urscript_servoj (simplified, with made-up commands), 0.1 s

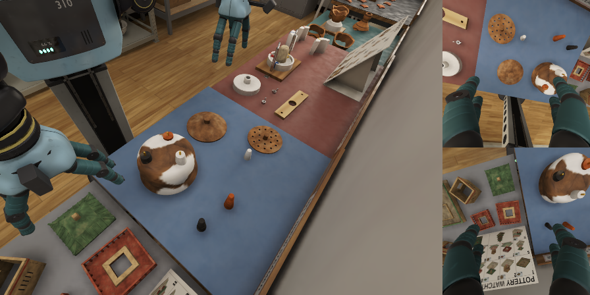R joints 109 21 -94 64 -75 100 134, 556 -120 1108, 0 0 -100, 0 100 0, 112, tips 19 -66 131, 19 66 131, -19 66 131, -19 -66 131. L joints 4 121 12 113 -54 83 -35, 400 338 1131, 11 -9 -99, 48 -87 13, 112, tips 19 66 131, 19 -66 131, -19 -66 131, -19 66 131. Torso joints 692. Camera 795 -44 1436, -42 42 -81, 62 78 8
right: servoj([1.9105, 0.3666, -1.6410, 1.1235, -1.3058, 1.7540, 2.3407])
right: rq_move(0)
right: set_thumb([0.019, -0.066, 0.131])
right: set_index([0.019, 0.066, 0.131])
right: set_middle([-0.019, 0.066, 0.131])
right: set_ring([-0.019, -0.066, 0.131])
left: servoj([0.0620, 2.1087, 0.2153, 1.9730, -0.9388, 1.4545, -0.6152])
left: rq_move(0)
left: set_thumb([0.019, 0.066, 0.131])
left: set_index([0.019, -0.066, 0.131])
left: set_middle([-0.019, -0.066, 0.131])
left: set_ring([-0.019, 0.066, 0.131])
set_torso([0.692])

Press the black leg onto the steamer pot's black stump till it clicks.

left: servoj([0.3066, 2.0121, -0.0614, 1.9453, -0.9848, 1.4143, -0.3548])
